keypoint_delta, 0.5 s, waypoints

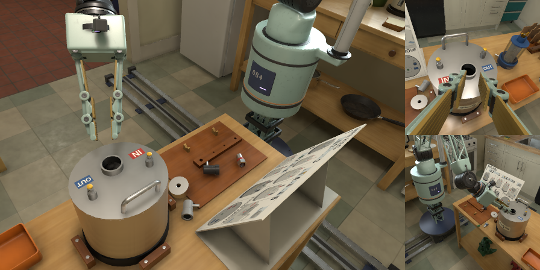R -175 454 475, 14 67 -73, -97 -5 -24, 29. Camera 720, 6 69 72, 100 -9 0

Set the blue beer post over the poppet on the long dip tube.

R479604595562512571584515529
